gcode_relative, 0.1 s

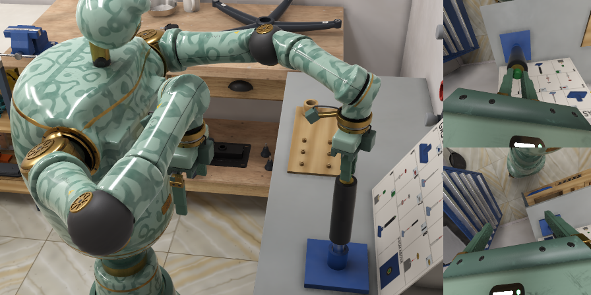R 282 -162 360, 0 0 -100, 0 100 0, 110. L 566 33 303, 0 1 -100, 24 97 1, 18. Base. Camera 610 -969 1099, -25 76 -60, 96 28 -4

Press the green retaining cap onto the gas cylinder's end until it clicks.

T2 G91 G1 X0.2 Y-0.1 Z-1.9 A0.0 B0.0 C0.0 S0.0
